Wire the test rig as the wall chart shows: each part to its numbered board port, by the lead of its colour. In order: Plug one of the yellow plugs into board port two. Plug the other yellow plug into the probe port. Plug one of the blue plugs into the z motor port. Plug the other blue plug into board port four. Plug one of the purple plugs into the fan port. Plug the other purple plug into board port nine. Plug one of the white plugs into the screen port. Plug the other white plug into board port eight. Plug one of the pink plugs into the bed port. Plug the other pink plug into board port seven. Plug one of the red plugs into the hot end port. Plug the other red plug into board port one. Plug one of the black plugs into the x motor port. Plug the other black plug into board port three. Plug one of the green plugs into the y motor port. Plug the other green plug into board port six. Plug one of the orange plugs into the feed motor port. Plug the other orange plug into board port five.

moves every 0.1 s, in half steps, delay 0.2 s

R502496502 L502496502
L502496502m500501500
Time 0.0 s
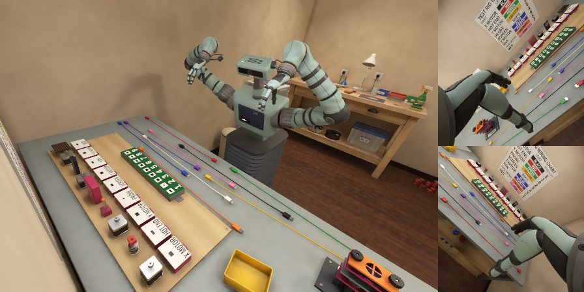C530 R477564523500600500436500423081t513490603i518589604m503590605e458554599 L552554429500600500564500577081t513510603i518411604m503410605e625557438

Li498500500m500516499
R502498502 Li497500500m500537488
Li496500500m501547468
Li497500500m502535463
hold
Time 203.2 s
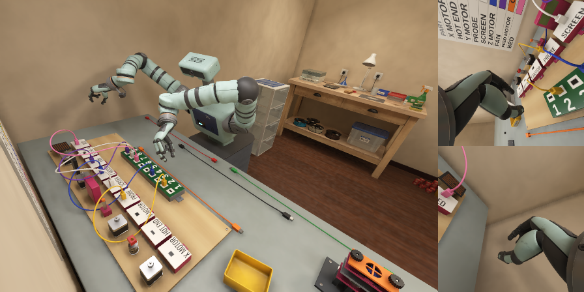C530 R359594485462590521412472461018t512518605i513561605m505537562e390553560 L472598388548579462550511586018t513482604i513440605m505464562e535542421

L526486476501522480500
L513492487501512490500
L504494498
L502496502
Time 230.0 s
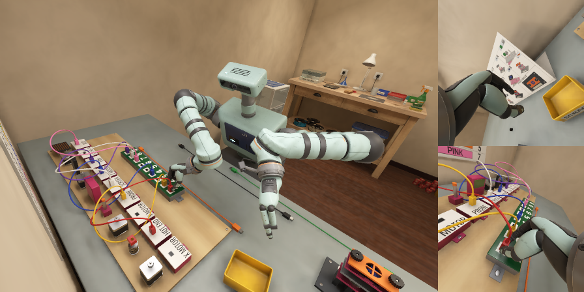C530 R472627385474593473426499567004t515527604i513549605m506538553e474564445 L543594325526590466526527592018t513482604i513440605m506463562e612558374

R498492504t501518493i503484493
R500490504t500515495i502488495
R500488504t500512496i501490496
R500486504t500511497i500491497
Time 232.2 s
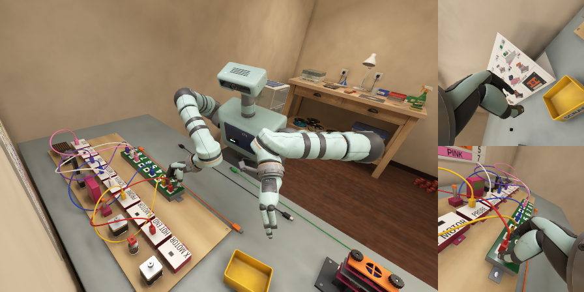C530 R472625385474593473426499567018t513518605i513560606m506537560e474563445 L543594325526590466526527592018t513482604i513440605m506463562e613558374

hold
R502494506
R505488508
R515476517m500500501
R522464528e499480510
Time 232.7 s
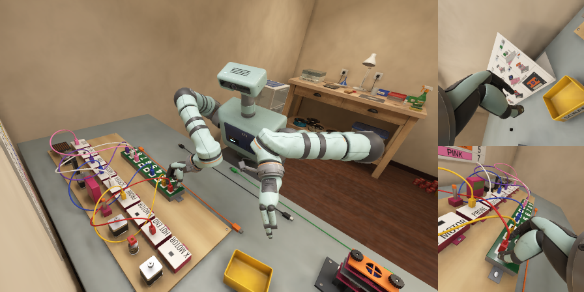C530 R473624385474593473426499567017t513518605i513560606m506536562e474562446 L543594325526590466526527592018t513482604i513440605m506463562e613558374

R516458537506494500500e495472518
R499458542514486501500
R471466542524474500500
R449470545532466500500
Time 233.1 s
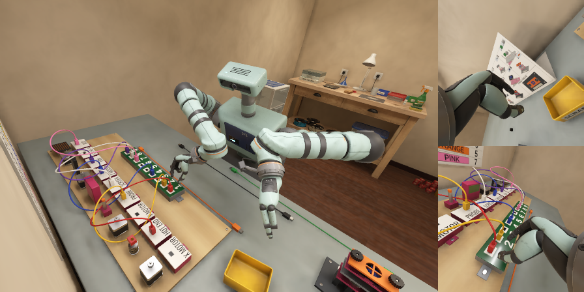C530 R476617391474593475424496564017t513518605i513560606m506536562e473555451 L543594325526590466526527592018t513482604i513440605m506463562e613558374

R437474546536462502500
R437474546538460503500
R437474546540460501500
R437474546538460501500
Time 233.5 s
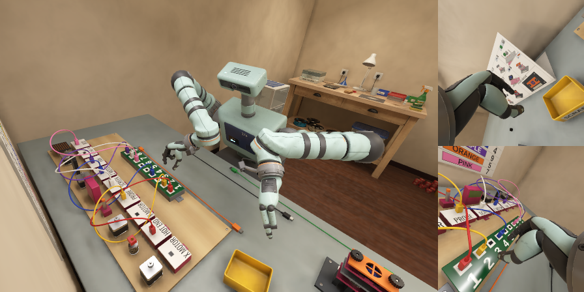C530 R464611401478597492410482539017t513518605i513560606m506536563e467546461 L543594325526590466527527592018t513482604i513440605m506463562e613558374

R439474546538460503500
R439476546538460503500e473484548
R439476546538460503500e463494550
R437476548538460503500e460498551 L498496504500502498500
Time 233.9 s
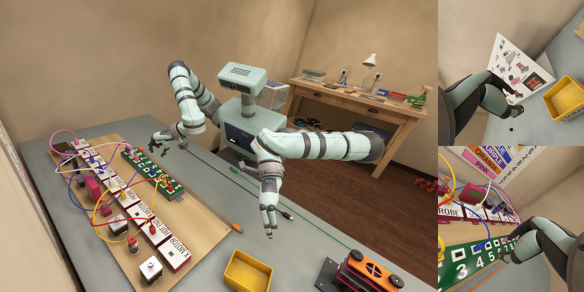C530 R448606412475595516403475498017t513518605i513560606m506536563e461540472 L543594325526590466527527592018t513482604i513440605m506463562e613558374

R439476548538460501500e460502555 L487496513499508492500
R439476548538460501500e460506555 L474496526499514482500
R439476546538460503500e462510558 L459498539502522468500
R439476548536460502500e464512560 L447498551503528460500
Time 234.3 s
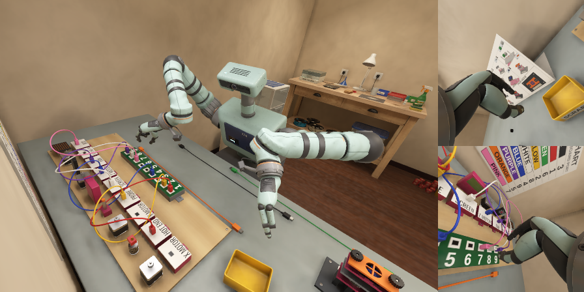C530 R436601422467589532408478466017t513518605i513560606m506536563e451540486 L541594327529589464532526591018t513482604i513440605m506463562e610556374

R439480548538460501500e470510562 L440500554503530456500
R443478546536462502500e478506559 L442500554503530456500
R455482537528470502500 L455502543502526466500
R470486528522478501500 L470500530502518476500
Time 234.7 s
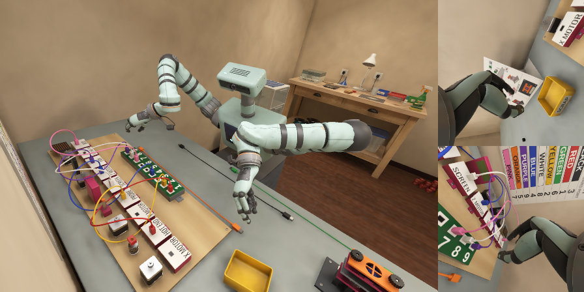C530 R421596432454577544424491435017t513518605i513560606m506536563e445541500 L530594336547578458556510582018t513482604i513440605m506463562e595548375

R485490515512488501500 L487498515501510488500
hold
hold
hold
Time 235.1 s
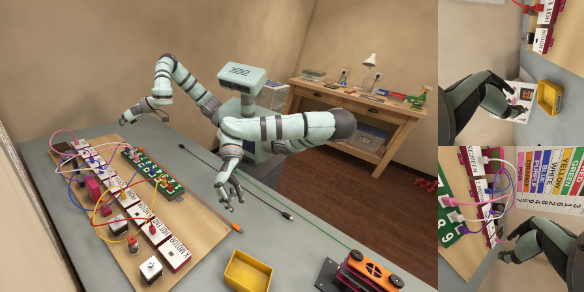C530 R415594436447571546434500424017t513518605i513560606m506536563e443542506 L524594342553570453566500575018t513482604i513440605m506463562e589546377

hold
hold
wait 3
L502498500 B497500500
B489501500
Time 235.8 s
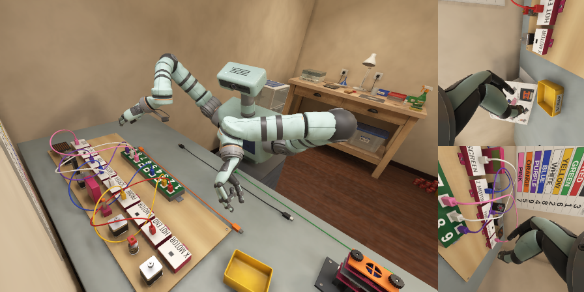C530 R415594436447571547434500425017t513518605i513560606m506536563e443542506 L524594341553571453566500575018t513482604i513440605m506463562e589546376

B477502500
B465502499
B455503499
B447504500
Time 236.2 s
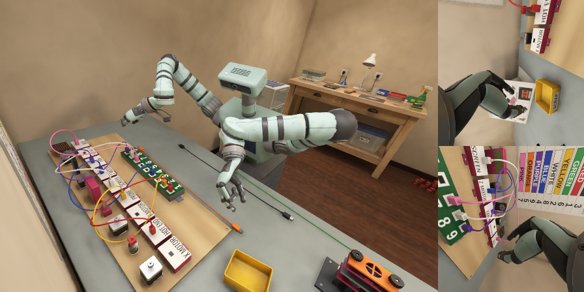C530 R419595440447571547434500425017t513518605i513560606m506536563e450542513 L528595345553571453566500575018t513482604i513440605m506463562e596546383

B441504500
B438504499
B438504499
B440504499
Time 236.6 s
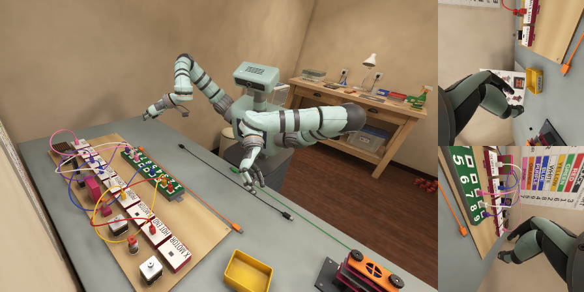C530 R437594459447571547434500425017t513518605i513560606m506536563e468542531 L546594364553571453566500575018t513482604i513440605m506463562e614546401

B444504499
B450504499
B459503500
B470502500
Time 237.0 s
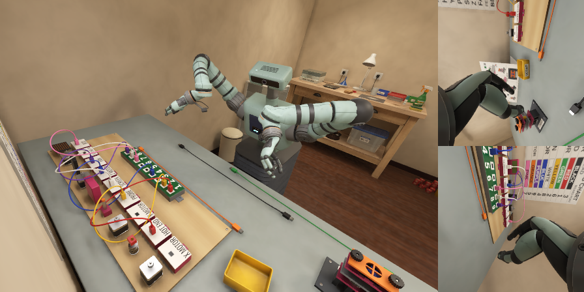C530 R456594478447571547434500425017t513518605i513560606m506536563e486542548 L564594383553571453566500575018t513482604i513440605m506463562e631546419

B482501500
hold
hold
L500498500
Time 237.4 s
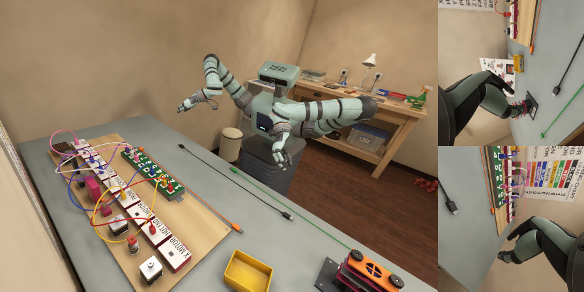C530 R464594486447571547434500425017t513518605i513560606m506536563e492542554 L572594391553571453566500575018t513482604i513440605m506463562e637546425

hold
hold
hold
hold
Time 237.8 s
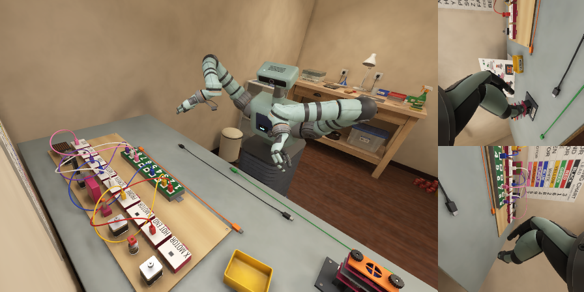C530 R463594486447571547434500425017t513518605i513560606m506536563e492542555 L571595390553571453566500575018t513482604i513440605m506463562e638546425

hold
hold
hold
R504516494t500499500i500502500 L506516494t500503500i500496500
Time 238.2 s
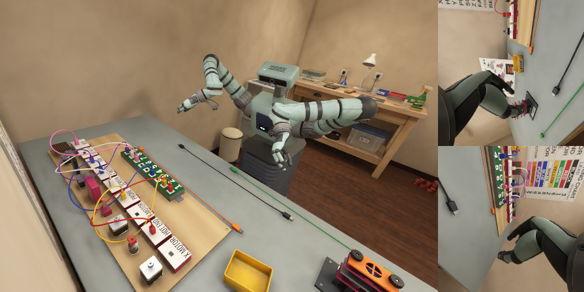C530 R463594486447571547434500425017t513518605i513560606m506536563e492542555 L572595390553571453566500575018t513482604i513440605m506463562e637546425

R507542484498500502500t500493500i500508500 L511540483t500509500i500491500
R510568471t500490500i500510500 L514566469498500502500t500509500i500491500
R511586463498498502500 L517586459t500507500
R513594461498498502500 L519592457498498504500i500497500
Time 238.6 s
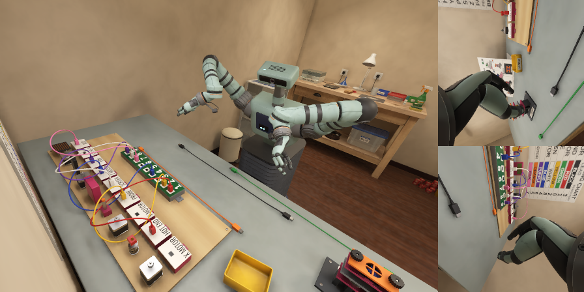C530 R464601483447571546434499425023t513515605i513564606m506536563e491544548 L573601387553571453566501575025t513487604i513434605m506463562e638550422

R513590463496500502500 L518588463
R512578473 L516578471498500502500
R507562480 L511562479
R505538490 L507536488
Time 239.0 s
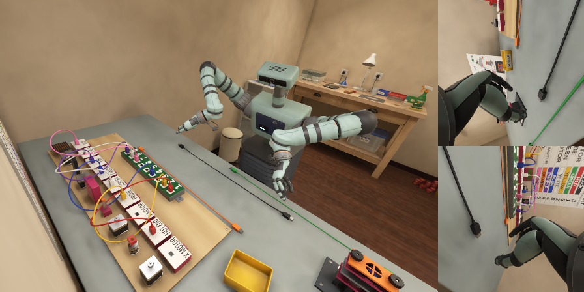C530 R466622474445571545434497425032t513508605i513570606m506536563e489552534 L577622378552571452565503576032t512491604i513430605m506463562e637559416

R502518496500498500500 L502516496
L502504502
hold
hold
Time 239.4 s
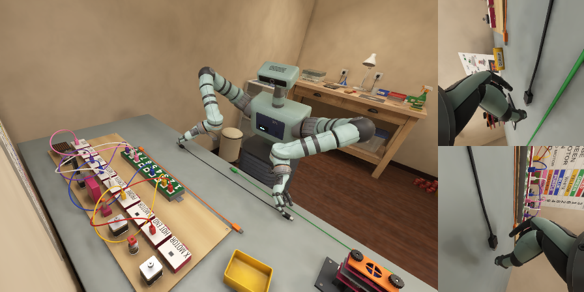C530 R467630472445570545434497425032t513508605i513570606m506536563e489556530 L578630375552571452566503575032t512491604i513430605m506463562e637562415

hold
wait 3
R500496504
hold
hold
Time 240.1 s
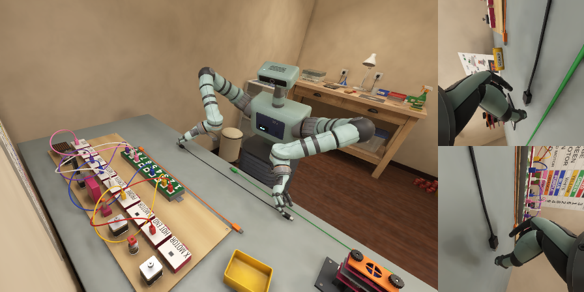C530 R467630472445571545434497425032t513508605i513570606m506536563e489556530 L578630376552571452566503575032t512491604i513430605m506463562e637562415

hold
R502510500t500504500i500495500 L502508500t500493500i500505500
R504524500t500510500i500490500 L502520498500502500500t500488500i500511500
R502526498t500511500i500489500 L502524498t500488500i500512500
R502522500498498500500t500511500i500487500 L502520498500502502500t500489500i500512500
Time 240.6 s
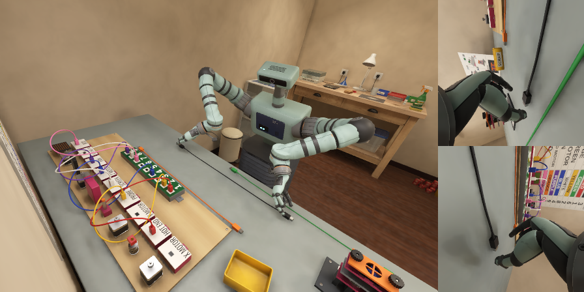C530 R467632472445571545434497425029t513510605i513567606m506536563e489557528 L578632375552571452566503575028t513488605i513432605m506463562e636563414

R502514502t500512500i500488500 L502512500t500490500i500512500
R502506502t500511499i500493499 L502504502t500491500i500506500
Rt500505499i500495499 Lt500497500i501505500
Rt500503499i500496499 Li501504499
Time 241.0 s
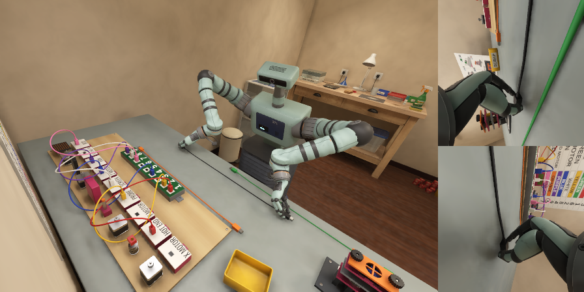C530 R468636471445571544435496424008t513524605i513552606m506536563e488559527 L578636375551571451567504575007t513475605i513447606m506463562e636565413

R500498502t501507498i502490497m500500498 Lt501494498i502510497m500500499
Rt501513496i502485495m500500497 Lt502488496i502515495m500500497
R502494502t502515495i503484494 L502494504t502485495i502516494
R504486500m500500497 L500488504t502485495m500500497
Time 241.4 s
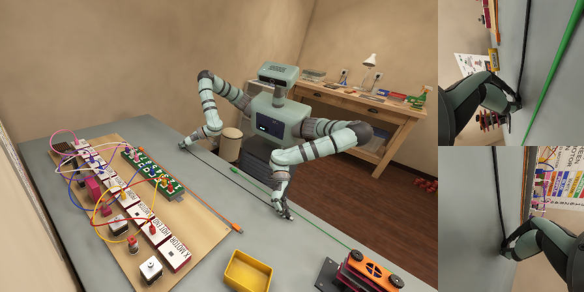C530 R468637471445571544435496424005t513526605i513550605m506536562e488559527 L578636375551571451567504575005t512474605i513449606m506463562e636565413

R506470498m500500497 L496470506m500500497
R506456498e504490506 L493454508
R510450499492506499500m500500497 L491450511499494508500m500500497
R512452497482514499500 L485452515499488518500
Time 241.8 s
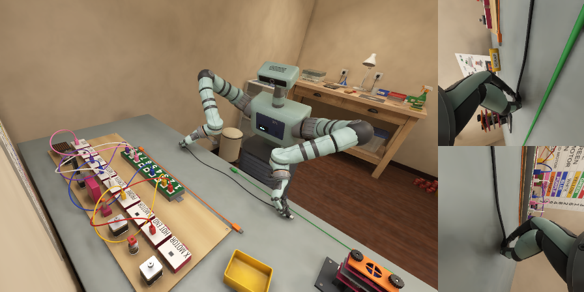C530 R468632471445571544435496424004t513527604i514550605m506537558e489557529 L578632375551571451567504574004t513473604i513450605m506463558e637563415

R512458497470522498500 L481458517498480530500
R514466499460528497500m500500498 L477464516497472538500m500500498
R514470501456530497500 L475468516499468542500
R516470501456530497500 L475470518499468544500
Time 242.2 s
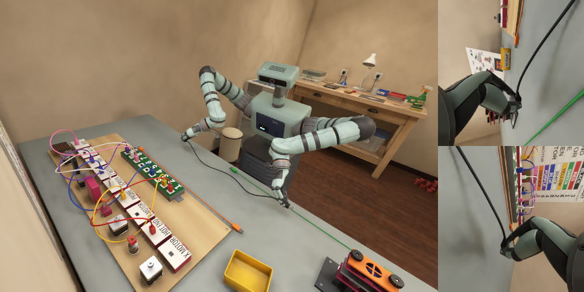C530 R471623470451579537426485435004t513527604i514550605m506537555e490553532 L574623378543579456555515582004t513473604i513450605m506463556e636560416

R516470501456532497500m500501498 L477470518497470544500m500499498
R516470501456532497500 L477470518497470544500
R518470501456530497500 L477470520499470544500
R518472501456530497500 L477470520499470546500e480490507
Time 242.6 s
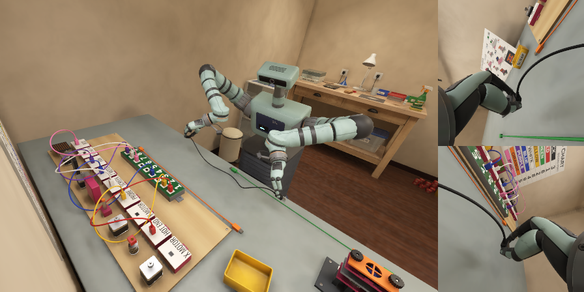C530 R475618469461590518413469462004t513527604i514550605m506537553e489552534 L567617382524590463526531591005t513473604i513450605m506462553e634559416

R516472501456532497500 L479472519499468544500e477482511
R516472503456532497500e504494500 L479472521499468544500e475484510
R518472503456530497500e506492498 L477470520497470544500e475490508
R518472501456530497500 L477472520497470544500e473488510
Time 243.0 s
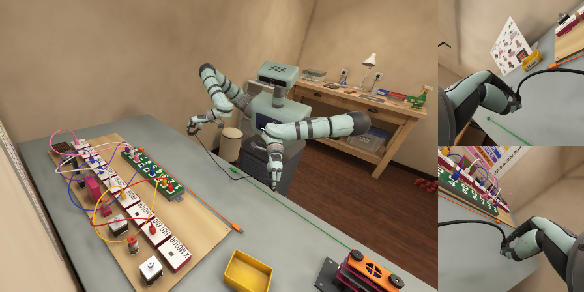C530 R478612468465594495406465496004t513527604i514550605m506538552e489551536 L561612386501594465492535593005t513473604i513450605m506462553e630556418

R518472499456532497500 L477472518499470544500e473492508
R518474501456532497500e506496494 L477472520499470544500e474496504
R518474501456530497500e508490495 L477474520499468544500e471490510
R520474501456530497500t503515495 L477474520499468544500e471492510
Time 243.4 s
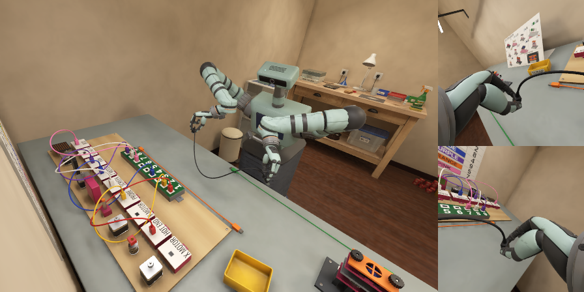C530 R482606467464589472409472529004t513527604i514550605m506538552e490549536 L555606390478589461459528587005t513473604i513450605m506462553e626553420

R520474501456530497500 L476474522499470544500
R518476499458530497500e511494491 L477476520499472544500e474500506
R514478499466524498500e513490491 L481478517498476534500e475492510
R512484501476516498500 L489484513498482524500e477496509
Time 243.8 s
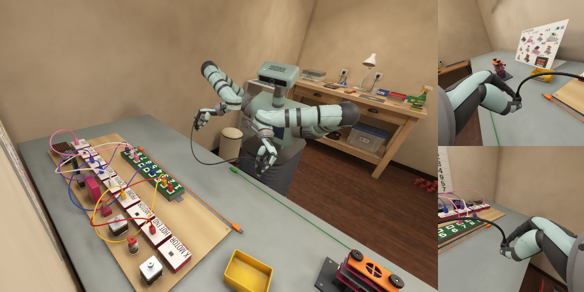C530 R486600466456576451420492559004t514527604i514550605m506538552e492548535 L548600394458576451431508572005t513473604i513450605m506462553e620551422

R506490502488508499500 L495490508499492514500
R502496500 L500496502500498504500
hold
R502496502500500500500
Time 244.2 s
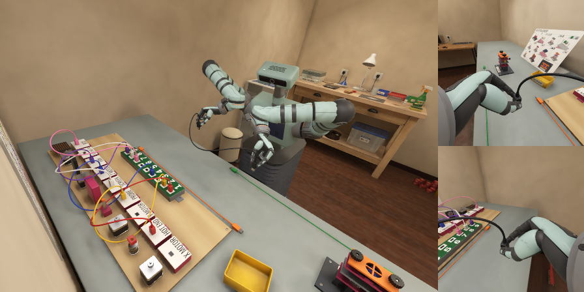C530 R488598466453570446425500566004t514527604i514550605m506538552e493547535 L546598396453570446425500566005t513473604i513450605m506462553e618550423

L502496502
hold
hold
hold
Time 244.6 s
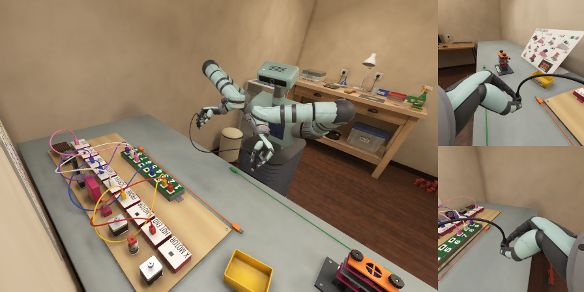C530 R488598466453570446425500566004t514527604i514550605m506538552e493547535 L546598395454571446424500566005t513473604i513450605m506462553e618550423

hold
hold
hold
hold
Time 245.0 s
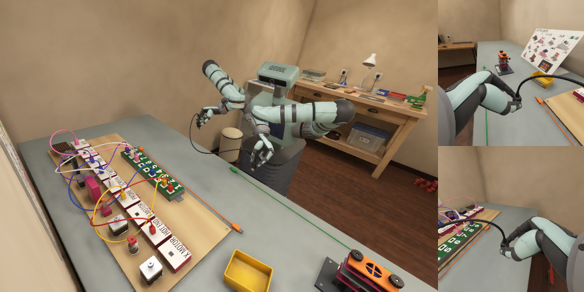C530 R488598466453570446425500566004t514527604i514550605m506538552e493547535 L546598395454571447425500566005t513473604i513450605m506462553e618550423

hold
B502500500
B509500500
B519500500
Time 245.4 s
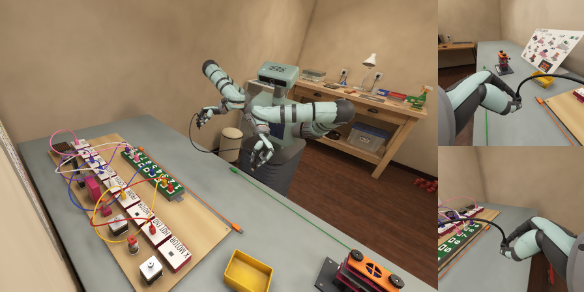C530 R488598466453570446425500566004t514527604i514550605m506538552e493547535 L546598395454571446425500566005t513473604i513450605m506462553e618550423

R496502496 B529500500
B538500499
B545500499
B551500500
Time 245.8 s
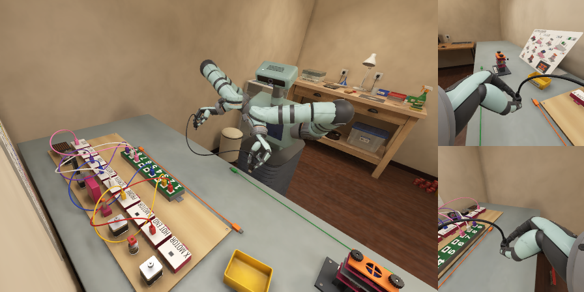C530 R480598457453570446425500566004t514527604i514550605m506538552e485547525 L538598386454571447425500566005t513473604i513450605m506462553e610551414

B554500500
B556500499
B557500499
B555500499
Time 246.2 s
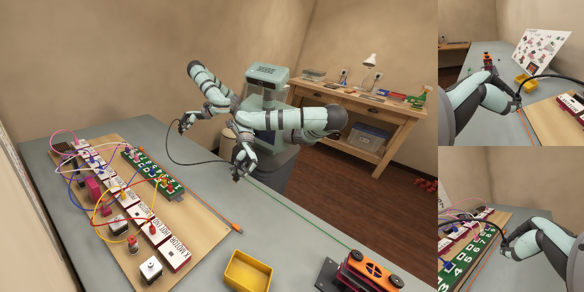C530 R466598441453570447425500566004t514527604i514550605m506538552e469547508 L524598371453571447425500566005t513473604i513450605m506462553e594550396

B551500500
B546500500
B540500499
Lt503485495 B531500499
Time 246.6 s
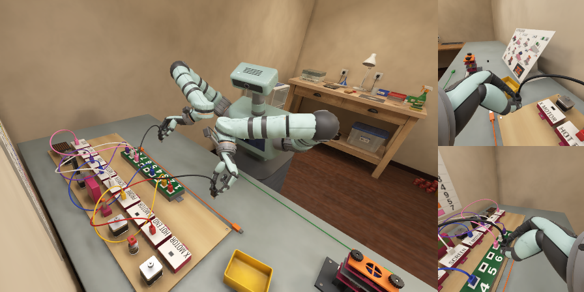C530 R450598423453571447425500566004t514527604i514550605m506538552e454547491 L508598353454571447425500566005t513473604i513450605m506462553e579550379

B522500500
B512500500
Rt503515495
hold
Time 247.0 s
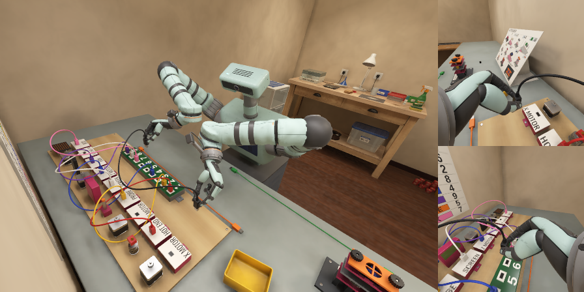C530 R441598414453570447425500566004t514527604i514550605m506538552e447547484 L499598343453571447425500566005t513473604i513450605m506462553e572550371

hold
hold
hold
hold
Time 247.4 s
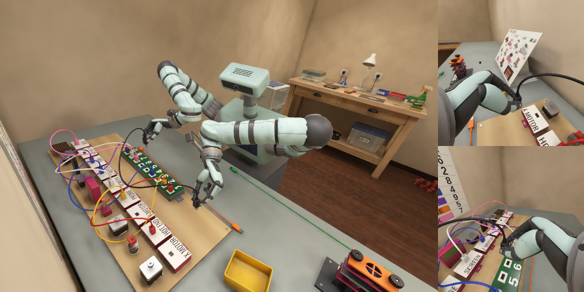C530 R442598415453570447425500566004t515527604i514550605m506538552e447547483 L500598344453571447425500566005t514473604i513450605m506462553e572550371

hold
hold
hold
hold
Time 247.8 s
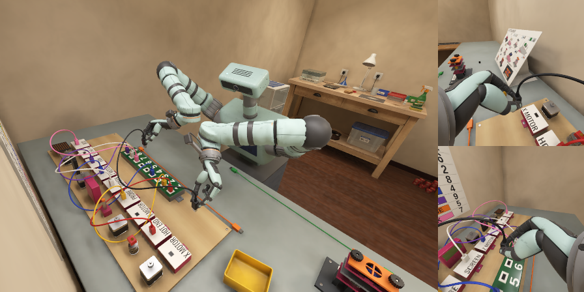C530 R441598415453570447425500566004t515527604i514550605m506538552e447547483 L499598344453571447425500566005t514473604i513450605m506462553e572550371

hold
hold
hold
L489512485498500500500
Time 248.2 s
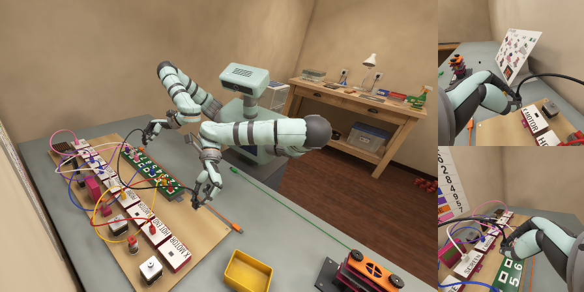C530 R441598415453570447425500566004t515527604i514550605m506538552e447547483 L499598344453571447425500566005t514473604i513450605m506462553e572550371

L476530468496498500500e466522496
L463546453494498500500e452530497
L456556445494498500500e446544492
L463558453496500502500e450542495
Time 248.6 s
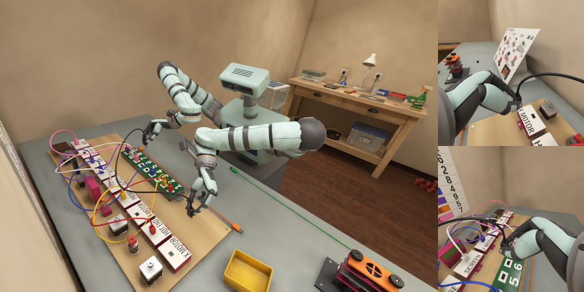C530 R442598415453570447425500566004t515527604i514550605m506538552e447547483 L494605337454570445424502565005t514473604i513450605m506462553e566554371

L474552468e458536497
L485534481t501485495
L495518492
L498508498498500500500
